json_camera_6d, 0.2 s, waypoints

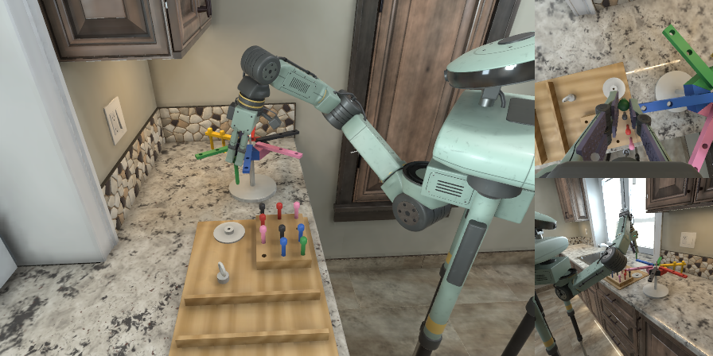R -82 -60 882, -27 79 54, 20 -51 84, 16. Base. Camera 654, -2 -85 -52
{"arm": {"position": [-0.082, -0.060, 0.882], "rotation": [-0.942, -0.335, 0.019, 0.197, -0.508, 0.839], "gripper": 0.016}, "base": [0.000, 0.000, 0.000]}

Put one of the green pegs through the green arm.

{"arm": {"position": [-0.122, -0.089, 0.897], "rotation": [-0.939, -0.344, 0.011, 0.197, -0.510, 0.837], "gripper": 0.012}, "base": [0.000, 0.000, 0.000]}
